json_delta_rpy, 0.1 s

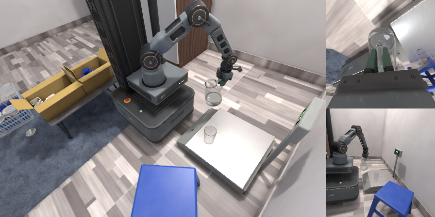R 366 336 307, -4 -8 -100, 91 -41 0, 13. Camera 742 -488 1044, -53 41 -74, 70 70 -11

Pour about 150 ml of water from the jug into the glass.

{"arm": {"position": {"x": 14.2, "y": -18.1, "z": 7.2}, "rotation": {"roll": 2.6, "pitch": -1.0, "yaw": 2.3}, "grip": 0.00}}
